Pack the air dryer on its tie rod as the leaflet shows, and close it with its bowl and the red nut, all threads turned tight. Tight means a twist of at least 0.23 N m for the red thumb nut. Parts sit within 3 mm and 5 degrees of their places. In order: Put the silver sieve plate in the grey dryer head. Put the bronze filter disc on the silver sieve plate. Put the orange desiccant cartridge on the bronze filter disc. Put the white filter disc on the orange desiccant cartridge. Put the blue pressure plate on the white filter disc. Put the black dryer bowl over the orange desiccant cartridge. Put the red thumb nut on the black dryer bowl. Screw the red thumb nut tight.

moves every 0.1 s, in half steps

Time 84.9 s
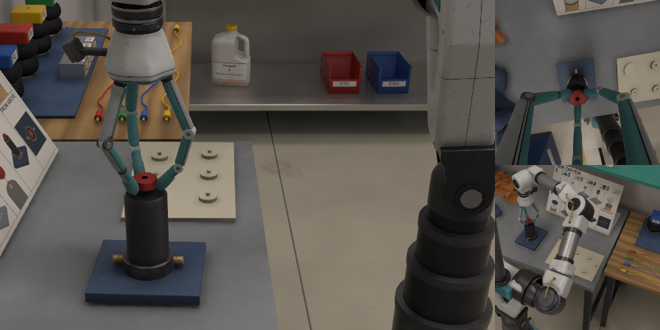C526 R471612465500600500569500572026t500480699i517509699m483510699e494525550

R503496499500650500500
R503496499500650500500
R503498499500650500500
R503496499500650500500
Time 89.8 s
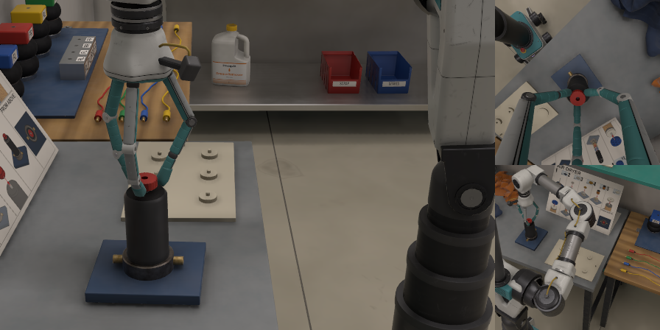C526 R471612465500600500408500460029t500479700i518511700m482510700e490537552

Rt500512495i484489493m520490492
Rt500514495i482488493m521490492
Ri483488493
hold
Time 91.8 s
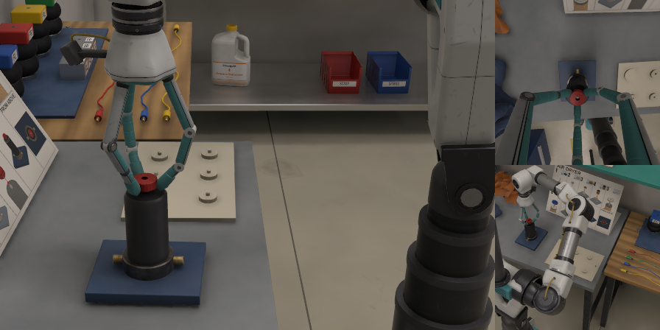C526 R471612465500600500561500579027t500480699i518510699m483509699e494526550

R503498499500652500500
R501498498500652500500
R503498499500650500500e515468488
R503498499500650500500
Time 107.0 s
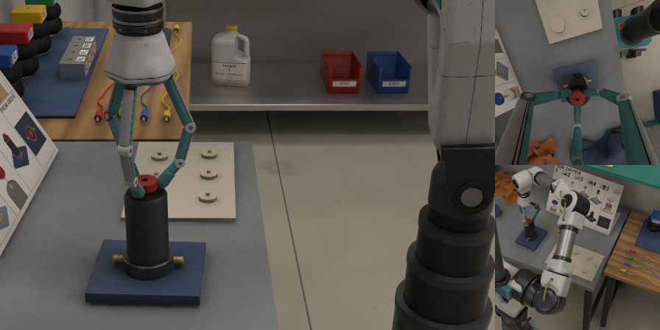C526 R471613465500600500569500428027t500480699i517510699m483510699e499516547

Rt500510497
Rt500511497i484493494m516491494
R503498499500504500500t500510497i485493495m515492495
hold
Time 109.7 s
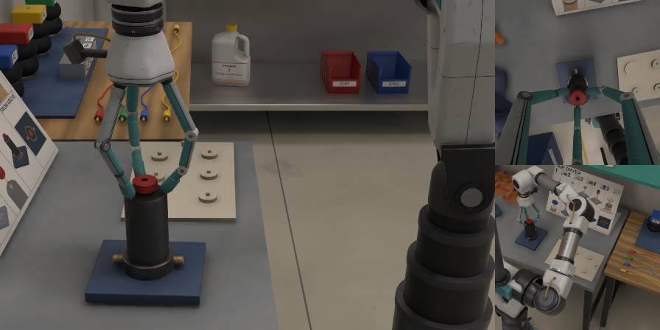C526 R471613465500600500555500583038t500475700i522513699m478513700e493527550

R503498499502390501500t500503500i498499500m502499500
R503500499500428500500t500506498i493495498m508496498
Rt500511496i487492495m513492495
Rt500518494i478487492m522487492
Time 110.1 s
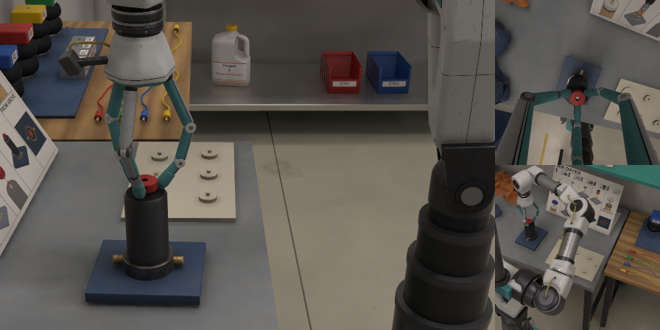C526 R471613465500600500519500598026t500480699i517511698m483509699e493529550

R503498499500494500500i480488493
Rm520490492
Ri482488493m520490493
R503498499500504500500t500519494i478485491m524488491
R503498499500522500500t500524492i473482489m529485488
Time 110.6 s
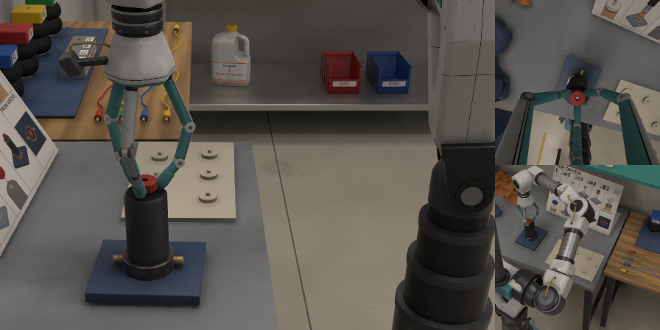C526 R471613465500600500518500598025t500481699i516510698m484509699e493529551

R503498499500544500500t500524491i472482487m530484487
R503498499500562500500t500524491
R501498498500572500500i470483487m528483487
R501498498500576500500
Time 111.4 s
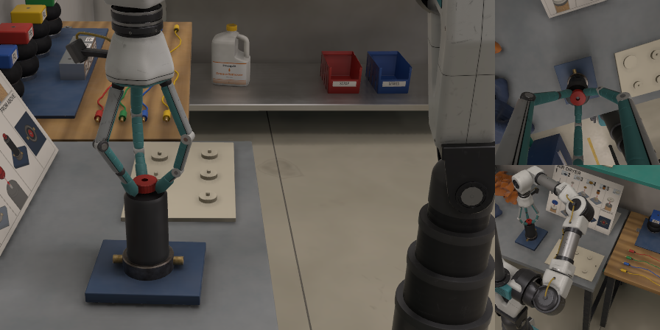C526 R471613464500600500575500567025t500481698i518509699m485510698e494526550

R502498501502576501500
R502496501502578501500t500524492i468486487m526480487
R502496501500574500500
R502498501500556500500i467488487m524478488
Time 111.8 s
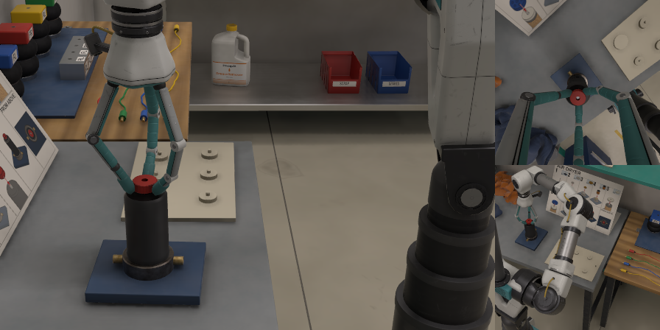C526 R471613464500600500594500533025t500481698i519507699m486512698e495523549

hold
Ri465490487m523476488
hold
Ri464491486m521475488
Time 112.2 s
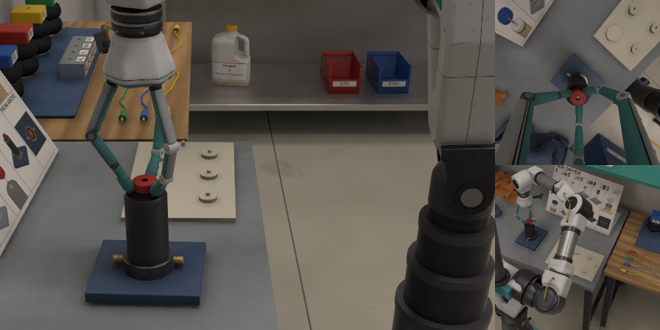C526 R471613464500600500598500519025t500481698i519507699m487512698e496522549

hold
R504498502500500500500t500518494i474491490m518484491
R504498502500490500500t500506499i490498498m506493498
R504498502500480500500t500499500i501500500m499500500
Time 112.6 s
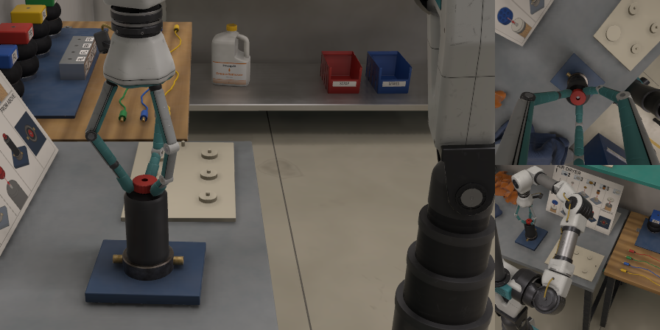C526 R471613464500600500598500520026t500481699i520507699m487512699e496522549

R501496503500472500500t500499500i501501500m499501500
R501496503500472500500t500499500i501501500m498501500
R502494501500480500500t500499500i502501500m499501500
R502488501t500494500i504503500m494503500
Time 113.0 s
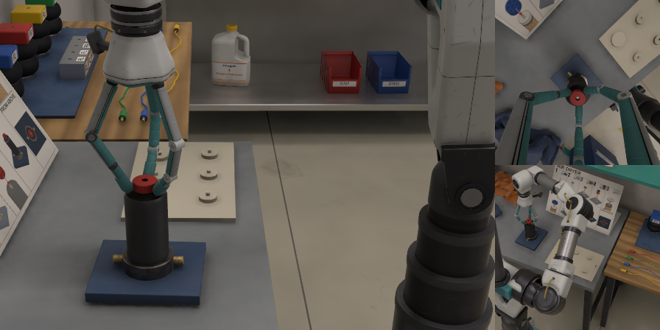C526 R471613465500600500594499533031t500478699i522508699m484513699e495523549

R504474500499494502500t500488500i508507500m487505500
R505458503t500484500i512510500m483507500
R515446510494502508500t500483500i514511500m483507500
R526440520487508513500t500487500i511508500m488505500
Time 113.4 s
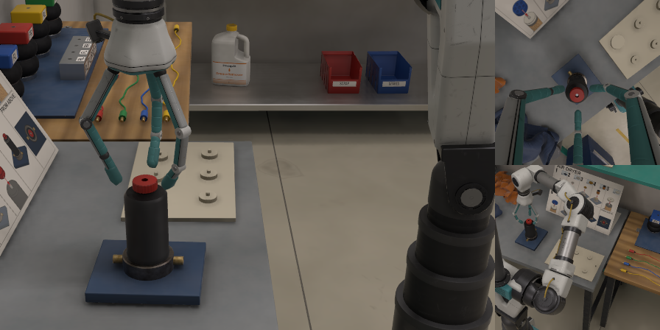C526 R471608465499600499594501535065t500461699i534518699m467520699e496521550

R538442531478512522500
R547446540473514527500
R554452543469516529500
R556454544469516529500
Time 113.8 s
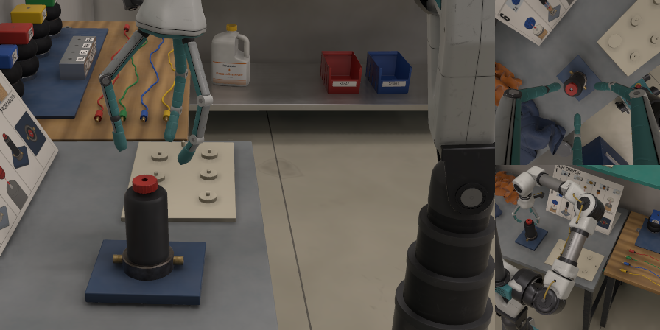C526 R476600470486598488595517527079t500454699i540523699m460523699e500511565

R553458540470516528500
R549464536474514525500
R538472526479510519500
R528482516485508512500
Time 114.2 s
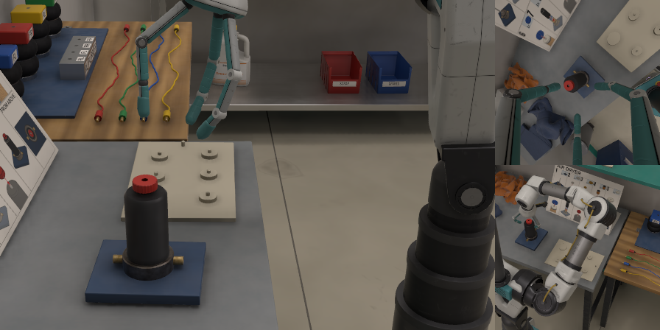C526 R482594475471592475593534516079t500454699i540523699m460523699e507501578

R516488508
hold
hold
hold
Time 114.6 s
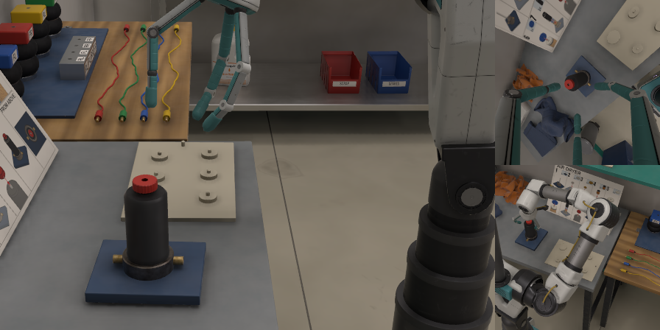C526 R484593476468591472592537513079t500454699i540523699m460523699e510500581

hold
hold
hold
hold
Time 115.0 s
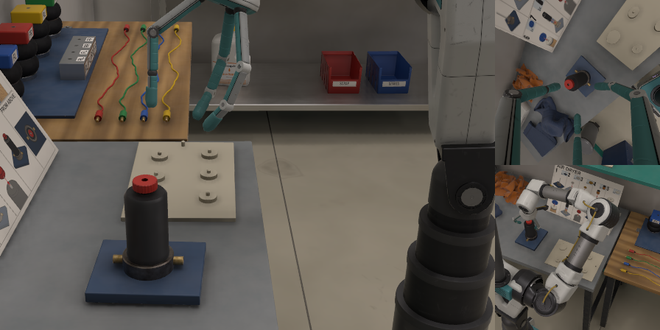C526 R484593476468591472592536513079t500454699i540523699m460523699e510500581

hold
hold
hold
hold
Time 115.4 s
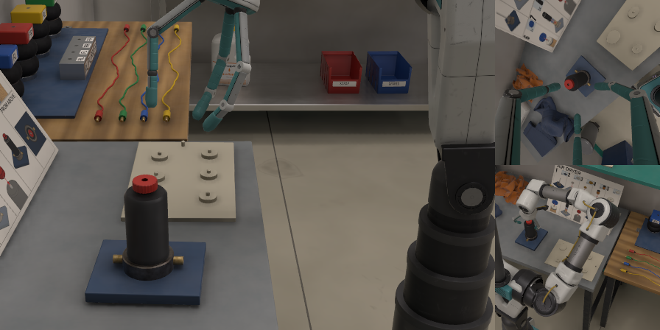C526 R484593476468591472592536513079t500454699i540523699m460523699e510500581

done
